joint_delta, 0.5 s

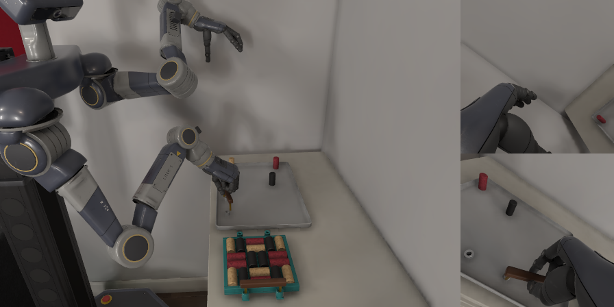R joints 6 35 -49 104 4 -96 50, 479 1 925, 1 12 -99, 100 -2 0, 0, tips 15 35 124, 21 58 126, 7 44 69, -10 40 62, -21 40 56. L joints -22 105 43 98 -54 -115 -64, 490 304 1287, 31 8 -95, -95 12 -30, 96, tips 15 12 123, 21 -106 124, 4 -106 125, -13 -107 122, -28 -104 102. Torso joints 577. Base. Camera 464 -827 1471, 3 89 -45, 100 -5 -2

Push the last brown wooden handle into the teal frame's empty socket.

R532569539521621470399499t506521491i499479490m500500495r500501496l501501496 B500500500
